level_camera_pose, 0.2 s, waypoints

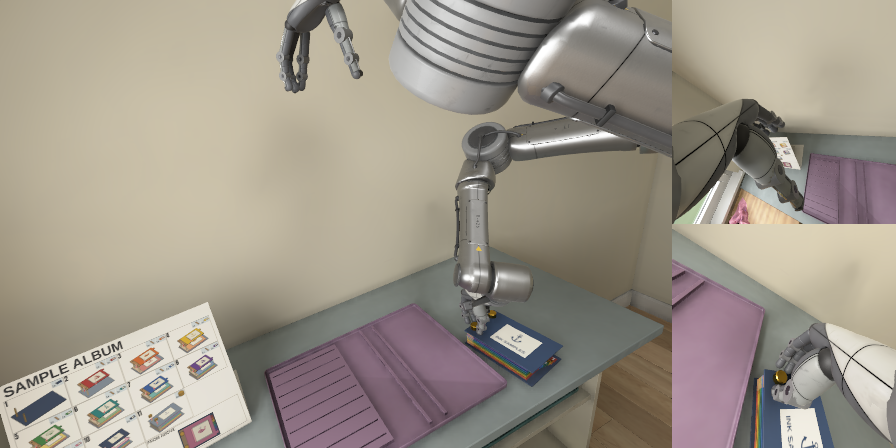R 252 628 685, 0 100 4, -11 -4 99, 27, tips 15 29 134, 26 72 135, 7 72 135, -11 44 71. L -14 -16 618, 0 100 0, 87 0 -49, 104, tips 9 10 133, 25 -112 135, 6 -113 135, -11 -113 131. Base. Camera 690, -7 38 92, 98 18 0
R563657421500600504489496599027t500500500i500500500m500500500r500500500 L497496404500600500587500451104t500500500i500500500m500500500r500500500 B500500500

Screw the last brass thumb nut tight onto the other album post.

R563657421499600503453496588027
